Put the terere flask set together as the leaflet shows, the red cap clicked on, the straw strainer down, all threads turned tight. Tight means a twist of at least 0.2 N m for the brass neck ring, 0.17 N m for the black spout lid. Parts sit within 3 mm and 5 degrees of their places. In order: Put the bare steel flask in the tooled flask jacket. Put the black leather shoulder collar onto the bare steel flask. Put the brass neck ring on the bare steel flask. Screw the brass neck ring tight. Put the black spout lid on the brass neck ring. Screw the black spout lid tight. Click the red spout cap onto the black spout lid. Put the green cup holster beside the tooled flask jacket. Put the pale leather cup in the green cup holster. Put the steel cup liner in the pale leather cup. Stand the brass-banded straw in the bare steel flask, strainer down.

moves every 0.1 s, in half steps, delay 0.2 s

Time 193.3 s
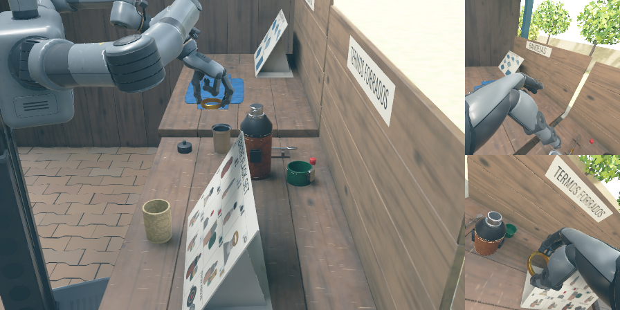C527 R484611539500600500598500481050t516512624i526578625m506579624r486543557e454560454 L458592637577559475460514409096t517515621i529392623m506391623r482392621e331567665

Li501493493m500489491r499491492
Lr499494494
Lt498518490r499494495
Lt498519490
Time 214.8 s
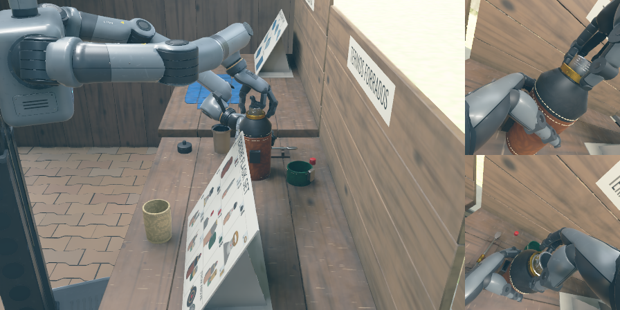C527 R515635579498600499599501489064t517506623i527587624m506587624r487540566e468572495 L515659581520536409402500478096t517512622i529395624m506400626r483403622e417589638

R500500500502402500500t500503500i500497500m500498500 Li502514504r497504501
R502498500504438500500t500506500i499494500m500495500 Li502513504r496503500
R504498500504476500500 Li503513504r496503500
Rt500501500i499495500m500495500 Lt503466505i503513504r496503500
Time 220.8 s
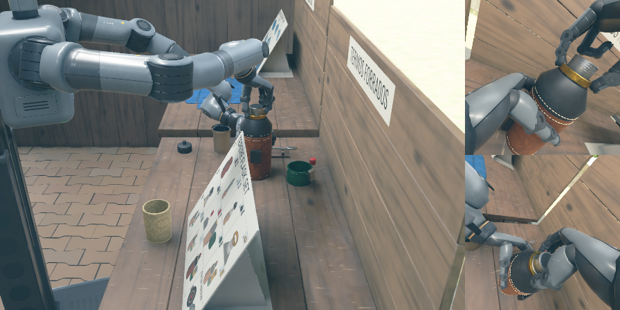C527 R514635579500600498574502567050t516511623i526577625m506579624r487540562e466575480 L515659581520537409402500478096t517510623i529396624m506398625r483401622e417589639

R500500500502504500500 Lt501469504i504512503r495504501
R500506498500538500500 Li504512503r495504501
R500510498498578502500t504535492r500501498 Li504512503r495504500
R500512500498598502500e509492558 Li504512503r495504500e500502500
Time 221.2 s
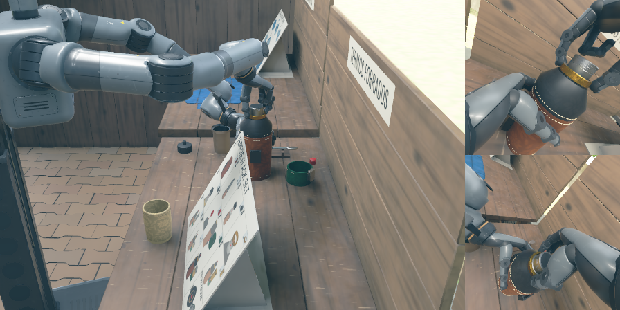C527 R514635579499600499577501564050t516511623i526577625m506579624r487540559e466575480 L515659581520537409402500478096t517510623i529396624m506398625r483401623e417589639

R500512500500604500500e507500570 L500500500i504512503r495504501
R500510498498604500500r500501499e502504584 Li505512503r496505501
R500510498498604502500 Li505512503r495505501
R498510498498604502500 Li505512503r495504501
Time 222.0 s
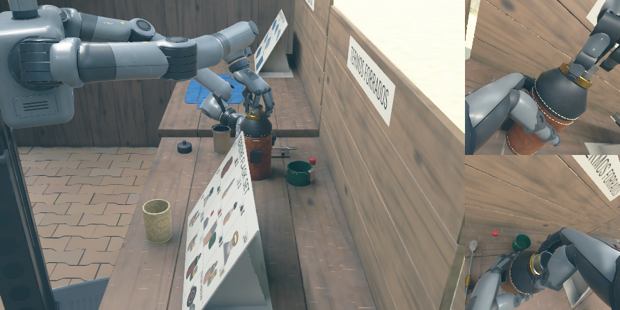C527 R515635578499600501570502429050t516512623i526577625m506579624r487542557e466574510 L515659581520537409402500478096t517510623i529396624m506398625r483401622e417589639

Rt500499500i500501500m500501500r500499500 Li505512503r495504501
R496510500500504502500t499499500r500499500 Li505512503r495504500
Rt499498500i500501500m500501500 Li505512503r495504500
Rt500498500i500501500m500502500 Li505512503m499515500r495504500
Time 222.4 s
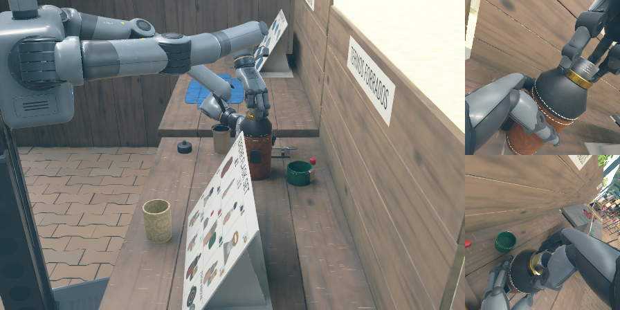C527 R515635578500600501538501407053t516510623i526579625m506581625r487542557e461575525 L515659581520537409402500478096t517510623i529396624m506398625r483401623e417589639

Rt500496500i500505500m500505500r500500501 Li505512503m499515500r495505501
R498502502t501496500i501507500m500507500r500499505 Li505512503m499516500r495505501
Rt501498500i501507500m500504500r500498506 Li505512503m499516500r495505501
Rt501500500i500503500m500501500r500498506 Li505512503m499515500r495505501
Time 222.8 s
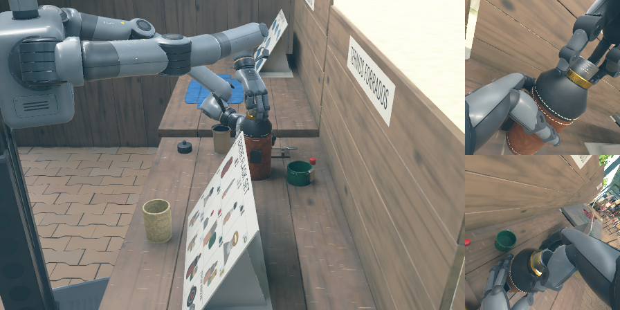C527 R515636578499600501538501407061t516507623i527583625m506584625r487542557e461575525 L515659581520537409402500478096t517510623i529396624m506398625r483401622e417589639

R500498500500496500500i500499500r500500505 Li505512503m499515500r495505501
R502494500502462500500t500501500 Li505512503m499515500r495505501
R502488500502422498500i500499500 Li505512503m499515500r495505501
R502490498500402498500r500500501e532488397 Li505512503m499516500r495505501
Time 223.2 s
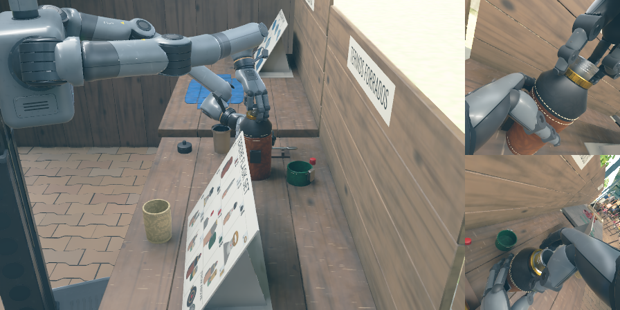C527 R515636578499600501542501409065t517506623i527587625m506587625r487540565e461575525 L515659581520537409402500478096t517510623i529396624m506398625r483401622e417589639

R500496498500398500500e522494400 Li505512503m499515500r495504501
R498500502500398500500 Li505512503m499515500r495504501
R498498504500398500500 Li505512503m499516500r495504501
R498500502500398500500 Li505512503m499515500r495504501
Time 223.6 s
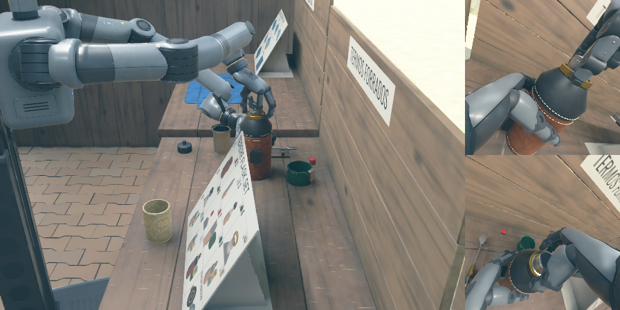C527 R515635578499600500592501460064t517506623i527586625m506587625r487540566e467573506 L515659581520537409402500478096t517510623i529396624m506398625r483401622e417589639

R500498500502398502500 Li505512503m499515500r495504501
R500500500502398502500 Li505512503m499516500r495504501
R500498500502402500500t500503500i500498500m500498500 Lt502470504i505512503m499516500r495504500
R502498500504436500500t500506500i500495500m500495500 Li505512503m499516500r495504500
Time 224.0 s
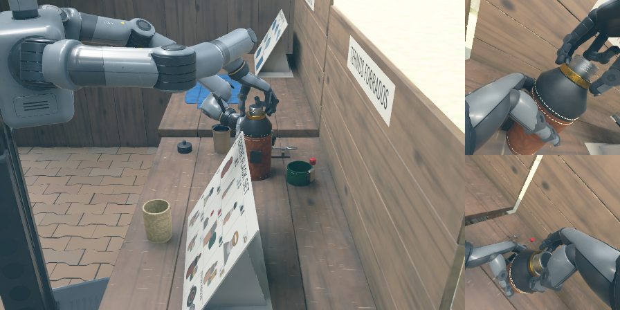C527 R514635579499600497594502535064t517506623i527586625m506587625r487540566e467573487 L515659581520537409402500478096t517510623i529396624m506398625r483401623e417589639

R504498500504476500500m500495500e498504490 Li505512503m499515500r495504500
R502500502t500501500i500495500m500495500 Li505512503m499515500r495505501
Rt500499500i500495500m500495500 Li505512503m499516500r495505501
Ri500495500m500495500 Li505512503m499516500r495505501
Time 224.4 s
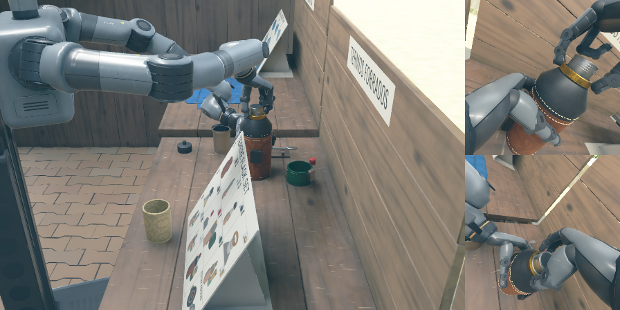C527 R514635579500600498573501568056t517510623i527582625m506582625r487540566e466575480 L515659581520537409402500478096t517510623i529396624m506398625r483401622e417589639

Ri500495500m500499500 Li505511503m499516500r495505501
Rt500502500i500499500 Li505511503m499515500r495505501
Rt501513500i500496500m500495499r500500499 Lt501470504i505512503m499515500r495505501
Rt502526497i499490498m500488497r500500497 Li505512503m499515500r495504501
Rt503535493i499484497m500483495 Li505512503m499516500r495504501
Rr500500497 Li505512503m499516500r495504501
Rt502535493i499482497m500482495r500500497 Li505512503m499516500r495504501
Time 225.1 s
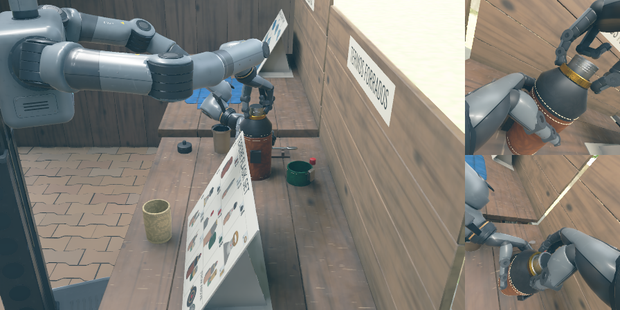C527 R514635579500600498574501568052t517510624i526577625m506579625r487540565e466575480 L515659581520537409402500478096t517510623i529396624m506399625r483401622e417589639

Rt502534493 Li505512503m499516500r495504501
Rr500500497 Li505512503m499516500r494504501
R500500500500504500500 Li505512503m499516500r494504500
R500506500500538500500r500501497e502498512 Li505512503m499516500r494504500
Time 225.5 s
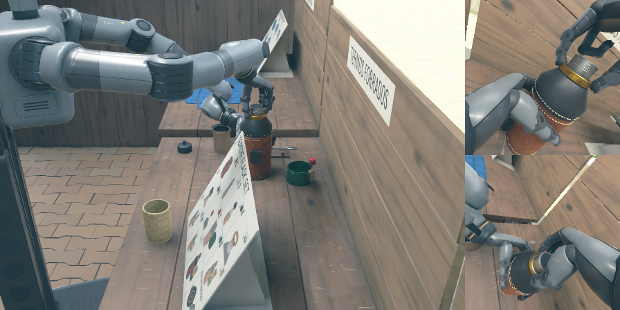C527 R514635579499600498574501568050t516511624i526577625m506578624r487540561e466575480 L515659581520537409402500478096t517510623i529396624m506399625r483401623e417589639

R500512500498578500500 Li505512503m499516500r494504500
R500512498498600502500 Li505512503m499516500r495505501
R500512498498604502500t505535492r500501498 Li505512503m499516500r495505501
R500512498498604500500 Li505512503m499516500r495505501
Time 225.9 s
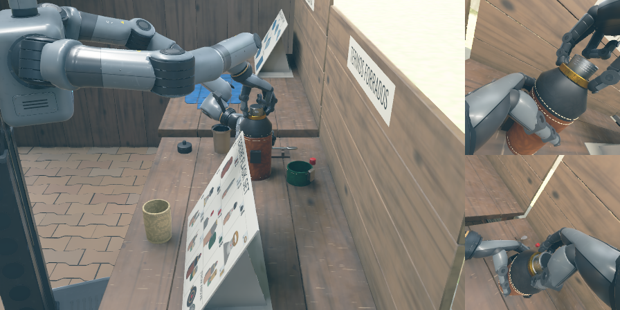C527 R515635579499600499593502536050t515511624i526577625m506578624r487541558e467574483 L515659581520537409402500478096t517510623i529396624m506398625r483401622e417589638

R498512498498604500500 Li505512503m499516500r495505501
R496510498498604502500 Li505512503m499516500r495505501
R496510498498604502500 Li505512503m499516500r495505501
R496512500498604502500e474522606 Li505512503m499516500r495505501
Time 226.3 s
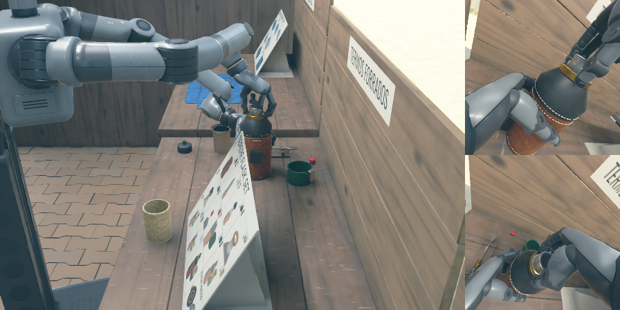C527 R515635578499600501592501460050t516511623i526577625m506578624r486542556e467572500 L515659581520537409402500478096t517510623i529396624m506399625r483402622e417589638

R494512500498600504500t503528495i499486497m500486496r500501500 Li505512503m499516500r495505501
R494512500498564504500t501511499i500495499m500494499r500501500 Li505512503m499516500r495504501
R494512502500524502500t500499500i500501500m500500501r500499500 Li505512503m499516500r494505501
Rt500499500m500501500r500499500 Li505512503m499516500r494504501
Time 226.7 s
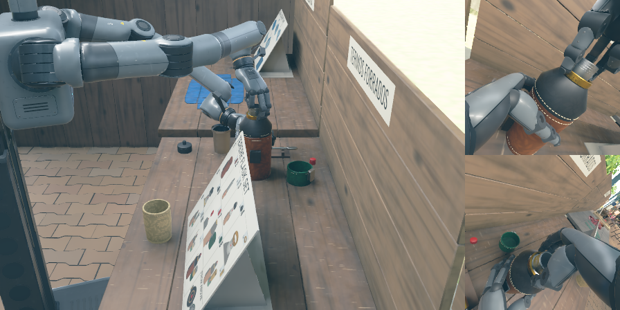C527 R515635578500600501540501408051t516511623i526578625m506579624r486543556e461575524 L515659581520537409402500478096t517510623i529396624m506399625r483401622e417589639

Rt500498500i500501500m500501500 Li505512503m499516500r494504501
Rt500498500i500501500m500502500 Li505512503m499516500r494504501
R498504502t500496500i500505500m500504500r500500501 Li505512503m499516500r494504500
Ri501508500m500507500r500499505 Li505512503m499516500r494504500
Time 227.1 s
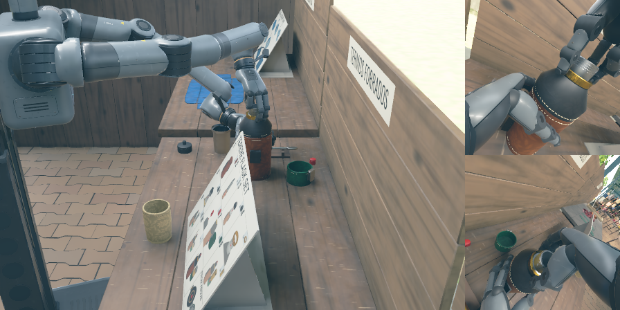C527 R515636578500600501538501407056t516509623i527580625m506581625r487542556e461576525 L515659581520537409402500478096t517510623i529396624m506399625r483401622e417589639

Rt500498500i501507500m500507500r500498507 Li505512503m499516500r494504501
Rt501500500i500503500m500503500r500499507 Li505512503m499516500r495505501
R500498500500496500500t501501500i500499500m500499500r500500505 Li505512503m499516500r495505501
R502492500500462500500r500500503 Li505512503m499516500r494504501
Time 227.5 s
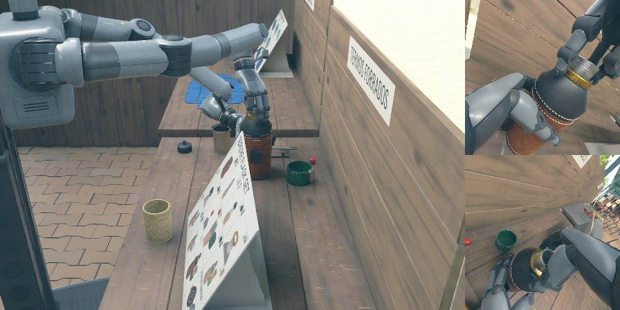C527 R515636578499600501538501408066t516505623i527588625m506589625r487540562e461576525 L515659581520537409402500478096t517510623i529396624m506399625r483401622e417589639

R502488502500422500500t500501500r500500502 Li505512503m499516500r494504501
R500490500500402500500 Li505512503m499516500r494504501
R500496498500398500500e522492400 Li505512503m499516500r494504500
R500500500502398500500 Li506512503m499516500r494504500
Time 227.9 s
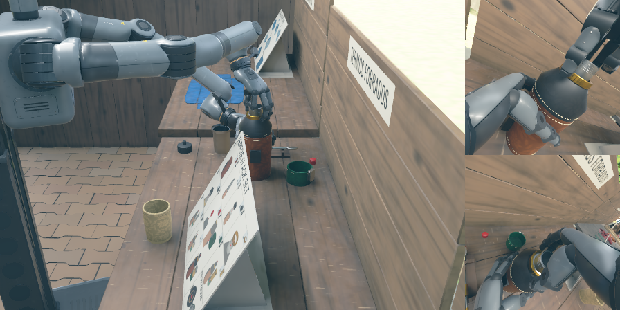C527 R515635579499600500570501429064t517506623i527587625m506587625r487540566e464574516 L515659581520537409402500478096t517511623i529396624m506399625r483401622e417589639

R500500502502398500500 Li506512503m499516500r494504501
R498500502502398500500 Li506512503m499516500r494505501
R498500502502398500500 Li506512503m499516500r494505501
R500500500502398500500 Li506512503m499516500r494504501
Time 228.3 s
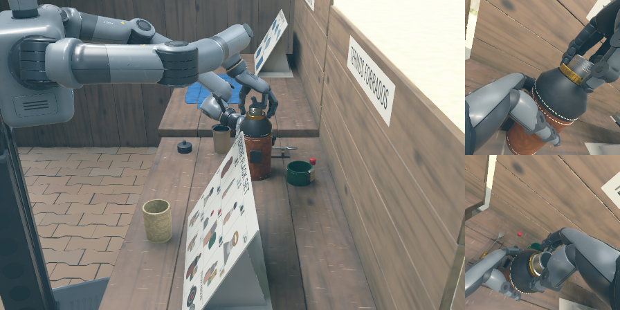C527 R515635579498600499600502498064t517506623i527587625m506587625r487540566e468573496 L515659581520537409402500478096t517510623i529396624m506399625r483401622e417589639

R500500500502402500500t500503500i500498500m500498500 Li506512503m499516500r494504501
R504498500502436500500t500506500i500496500m500495500e495508470 Li506512503m499516500r494504501
R504498500502476500500i500495500m500495500 Li506512503m499516500r494504500
Rt500501500i500495500m500495500 Li506512503m499516500r494504500
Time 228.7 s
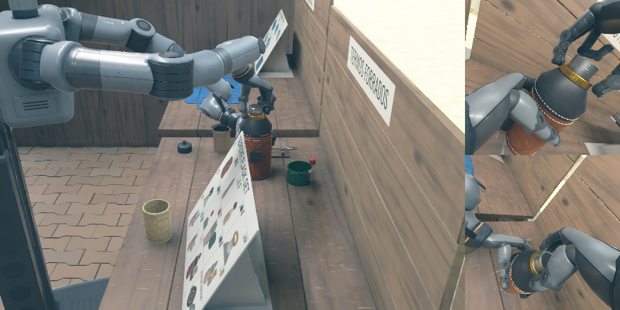C527 R514635579500600497577502564061t517508623i527586625m506586625r487540566e466575481 L515659581520537409402500478096t517511623i529396624m506399625r483401622e417589639

Rt500499500i500495500m500495500 Li506512503m499516500r494504501
Ri500495500m500499500 Li506512503m499516500r494505501
Ri500495500m500501500 Li506512503m499516500r494505501
Rt500502500i500499500m500499500 Li506512503m499516500r494504501
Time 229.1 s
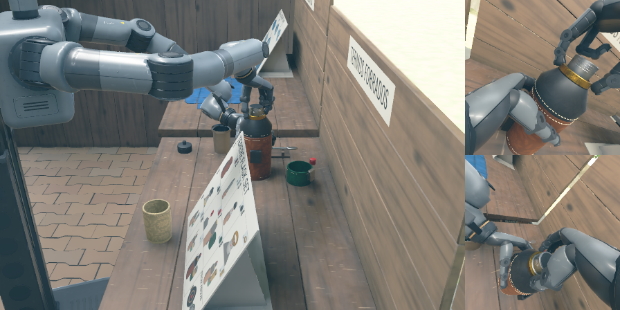C527 R514635579500600498574502568055t517508623i526579625m506580625r487540566e466575480 L515659581520537409402500478096t517510623i529396624m506399625r483402622e417589639

Rt500514499i500495499m500493498r500500499 Li506512503m499516500r494504501
Rt501526497i499489498m500487497r500500497 Li506512503m499516500r494504501
Rt502535493i499484497m500484496 Li506512503m499516500r494504500
Rr500500497 Li506512503m499516500r494504500
Rt503535493i499483497m500483496r500500497 Li506512503m499516500r494504501
Rm500482495 Li506512503m499516500r494505501
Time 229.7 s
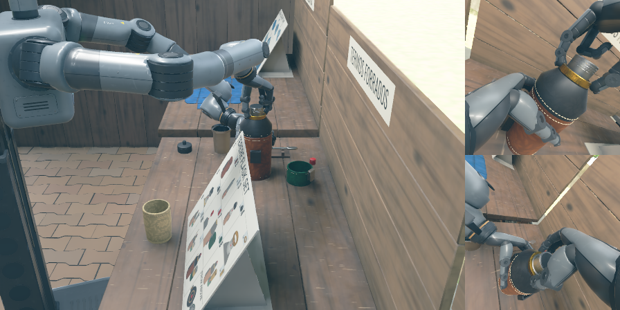C527 R514635579499600498574502568051t516511623i526577625m506579624r487540564e466575480 L515659581520537409402500478096t517510623i529396624m506399625r483401622e417589639

Rr500500497 Li506512503m499516500r494505501
R500500500500504500500 Li506512503m499516500r494504501
R500506500500536500500r500501497e502500510 Li506512503m499516500r494504501
R500512500500574500500 Li506512503m499516500r494504501
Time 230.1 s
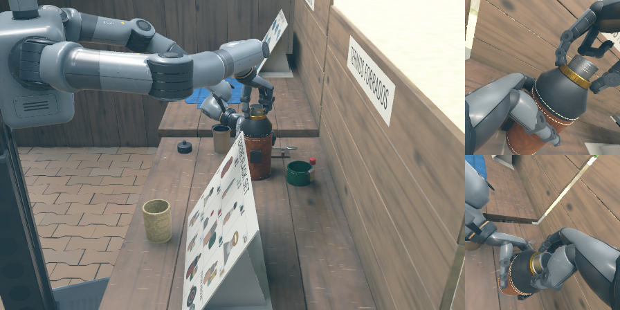C527 R514635579499600498574502567050t516511623i526577625m506579624r487540560e466575480 L515659581520537409402500478096t517510623i529396624m506399625r483402622e417589639

R500516500500596502500 Lt501471504i506512503m499516500r494504500
R500520498498602502500t505535493r500501498 Li506512503m499516500r494504500
R500524498498604502500 Li506512503m499516500r494504501
R498528498496606502500 Li506512503m499516500r494505501
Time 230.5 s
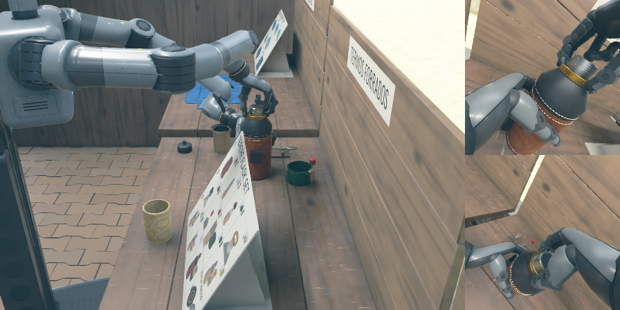C527 R515636579498600500600502510050t515511623i526577624m506579624r487542557e468573490 L515659581520537409402500478096t517510623i529396624m506399625r483401622e417589639

R496530496496606502500e490526600 Li506512503m499516500r494505501
R496530496498604502500t505535492m500483496r500501500 Li506512503m499516500r494504501
R496528498498602504500 Li506512503m499516500r494504501
R494526498498600506500 Li506512503m499516500r494504501
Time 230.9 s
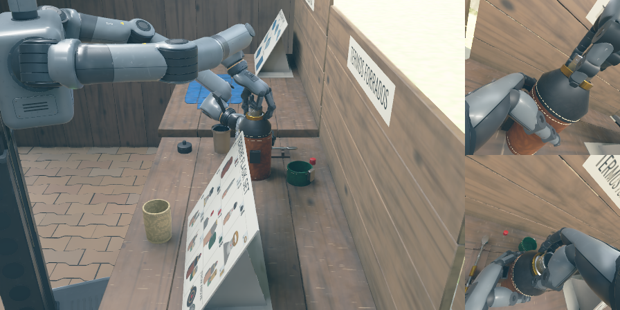C527 R516636579500600501584501445049t513511623i526574624m506579623r486542556e467574505 L515659580520537409402500479096t517510623i529396624m506399625r483401622e417590639

R492526498498572504500 Li506512503m499516500r494504500
R492526502500532504500 Li506512503m499516500r494504500
Li506511503m499515500r494504500
Li506511503m499514500r494504501
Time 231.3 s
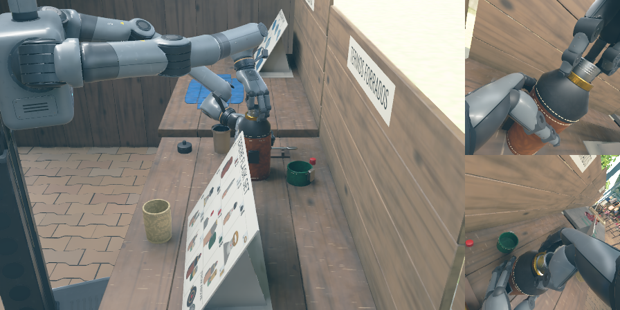C527 R516636578501600500540500408049t509513623i526575624m506581624r486543556e461576524 L514659580519537409402500480096t516511623i529397624m506400625r483402622e417589639

Lt503470504i506511503m499514500r494504501
R494518504 Li506511503m499514500r494504501
R494506504t509530495i499487498m500483497 Lt503474504i503510502m499513500r497503500
R494502504t504514499i500494499m500492499 Lt501488503i502505501m499505500r498501500
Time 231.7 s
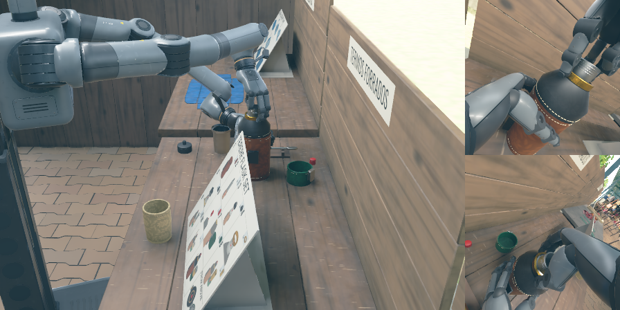C527 R516636578501600500539500408048t509513623i526575624m506581624r486543556e461576525 L514658580519537409402500480096t516511622i529397624m506400625r483402622e417589639

Rt499500500i500499500m500499500 Lt500499500i500499500m500499500r500499500
Rt498499500i500501500m500501500 Lt499500500i500497499m500498500r500498500
R494504504502502502500t499498500i500501500m500501500 Lt500499500i500497499m500497500r500497500
Rt500498500i500501500m500501500 Lt500499500i500498499m500497500r500497500
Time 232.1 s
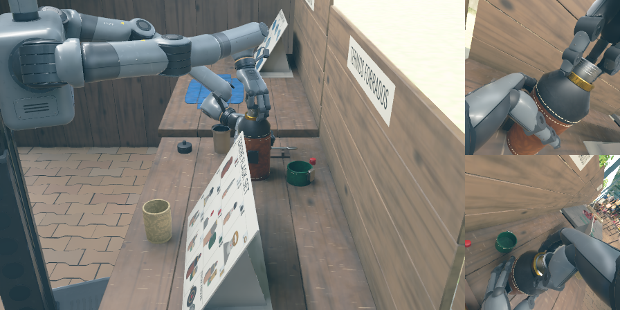C527 R516636578500600500539500408052t510511623i526576624m506582624r486543556e461576525 L514659581519537409402500479096t516514621i529396624m506400625r483402622e417589639

Rt500497500i500502500m500503500 Lt501500500i500496498m500496500r500496500
Rt503492500i501511500m500509500r500498504 Lt501505497i501487493m500490496r499489496
Rt505492500i501514500m500512500r500497506 Lt501509495i501487493m500489495r499488495
Rt506495500i501512499m500508500r500498507 Lt501506496i501488493r499490495
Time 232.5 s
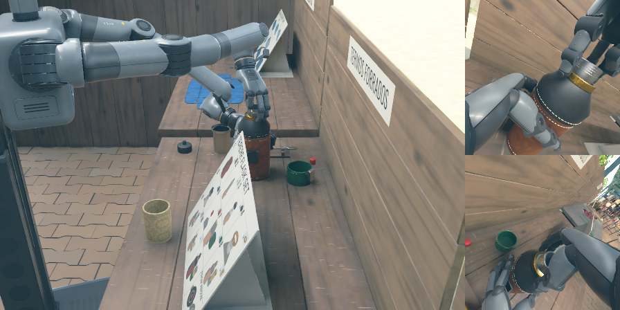C527 R515636578500600501538501408058t509509623i527580624m506586624r486543556e461576525 L515659581520537409402500478096t516516620i529395624m506395625r482398622e417589639

Ri500503500m500501500r500500506 Lt501501499i501496497m500496498
Rt503500500m500496500r500500504 Li500498498
R500498498i500498501 Li500499498
R500478498m500497500r500500501 L494492522i500498498
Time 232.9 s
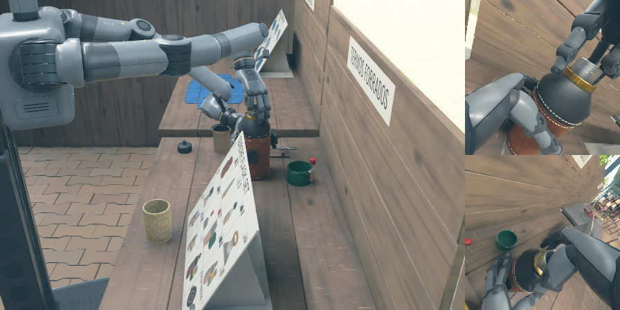C527 R515636578499600501538501408074t515503623i528592624m506594624r487541565e461576525 L515659581520537409402500478096t517522617i530387621m506385620r481386617e417590639

R500448498i500499500r500500501 L487478554i500497498
R500434490504496492500t500500501 L483466576i500497497
R500436476508488484500 L480464580
R501448456514480476500 L479458576
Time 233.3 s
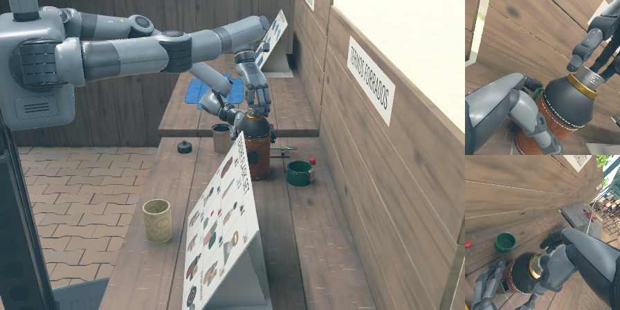C527 R515629578500600502538501408072t517503623i528590625m506591624r487540566e461573524 L513656588521537409402500478096t517521617i530389621m506385620r481386617e415587642

R503462442519476470500 L479452572
R503468432523472466500 L477442574
R497464428525468462500 L472434581
R489458424529466459500 L468428591
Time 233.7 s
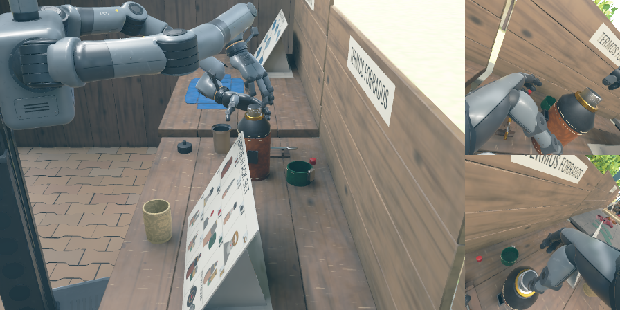C527 R517619569518597515553503415071t517503624i528590625m506591624r487540567e467568503 L509646605521537409403500478096t517521617i530386618m506385620r481386617e409578651

R478452420531466461500 L466424593
R464448417533466465500 L466424593
R448442421533468469500 L468424591
R433440429528472475500 L472434581
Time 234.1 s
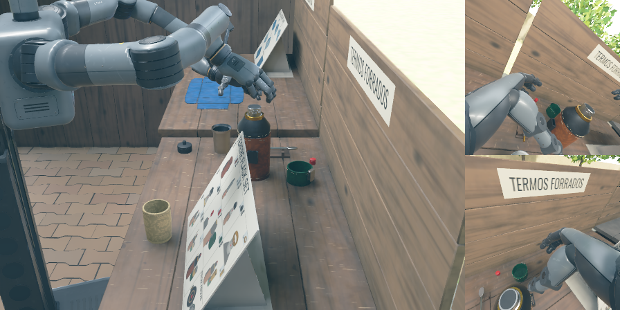C527 R514609553537582543573502432071t517503624i528590625m506591624r487540567e462564468 L502630624521536409403500478096t517521617i530386618m506385620r481386617e400565657

R419442446520478482500 L485462548
R417448464512486488500 L496490516
R436464481
R458478491
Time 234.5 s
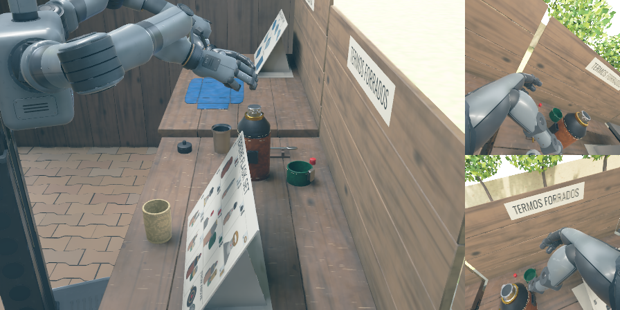C527 R499596540540565564585500447071t517503624i528590625m506591624r487540567e439556439 L497619638521536409402500478096t517521617i530386618m506385620r481386617e393557660

R468484495
R466484495 L500500500502500500500
R464480493
R468484493e482500492
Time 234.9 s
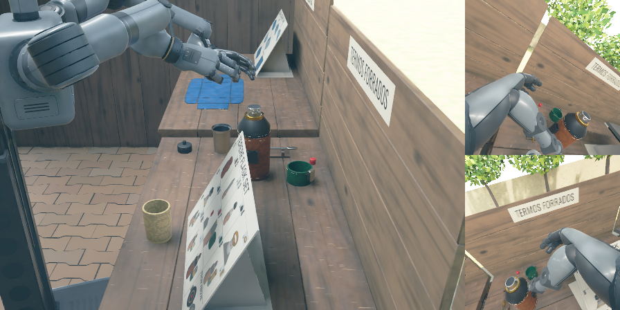C527 R489591538540564566585500448071t517503624i528590625m506591624r487540567e429551434 L498620638520536409402500478096t517521617i530386618m506385620r481386617e393557660

R484492498
hold
hold
hold
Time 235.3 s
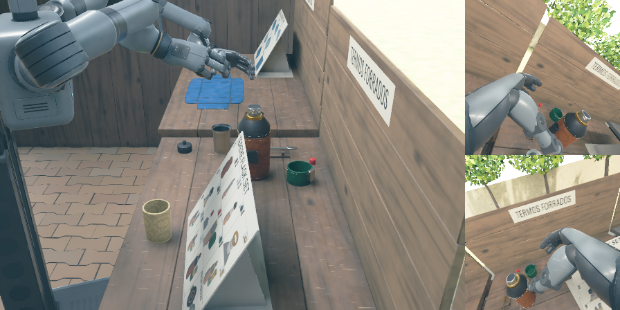C527 R484588537540564566585500448071t517503624i528590625m506591624r487540567e426550433 L497619638521537409402500478096t517521617i530386618m506385620r481386617e393557660

hold
hold
R498498500
L500498500
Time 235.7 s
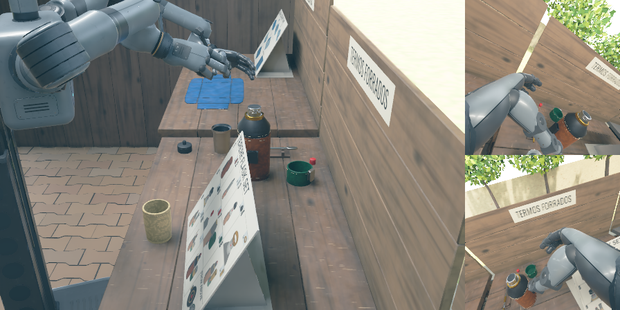C527 R484588537540564566585500448071t517503624i528590625m506591624r487540567e426550433 L497619638521537409402500478096t517521617i530386618m506385620r481386617e393557660

hold
hold
hold
hold
R496502504502498502500
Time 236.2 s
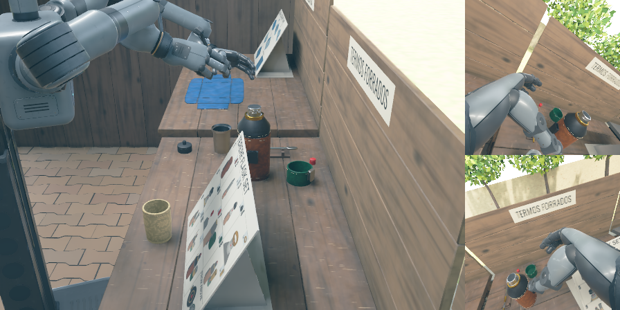C527 R484588537540564566585500448071t517503624i528590625m506591624r487540567e426550433 L497619638521537409402500478096t517521617i530386618m506385620r481386617e393557660

R490506512506496508500
R484508522510494512500
R475510532514492518500
R467512539518490524500
R459512547523490528500
